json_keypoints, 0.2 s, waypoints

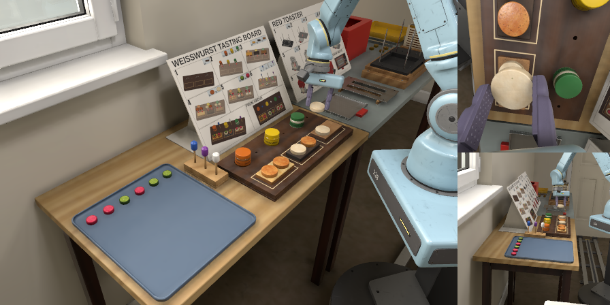R 317 -275 134, 11 24 -96, 91 -42 0, 42. Camera 586 703 647, -3 -82 -57, -100 3 0
{"arm": {"points": [302.8, -303.5, 249.9, 288.2, -261.8, 134.1, 345.0, -287.8, 134.4]}}

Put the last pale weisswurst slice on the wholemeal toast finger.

{"arm": {"points": [265.2, -331.3, 229.6, 247.8, -289.8, 114.1, 306.1, -311.8, 114.2]}}
